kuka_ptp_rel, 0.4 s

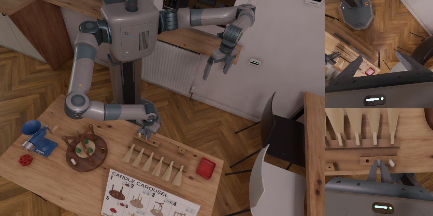R joints 81 28 -105 105 -103 74 139, 547 -101 71, 0 0 -100, -85 -52 0, 13. L joints 116 58 -96 117 109 -98 59, 500 319 405, 0 0 -100, 0 100 0, 128. Torso joints 785. Base. Camera 1081 -379 1185, -50 33 -80, 44 89 10

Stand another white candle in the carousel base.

R: PTP_REL {A1 5.86, A2 4.41, A3 3.28, A4 6.67, A5 5.52, A6 4.70, A7 2.08}
R: GRIP(8.9)
L: PTP_REL {A1 0.03, A2 -0.02, A3 0.01, A4 0.05, A5 0.02, A6 -0.01, A7 0.07}
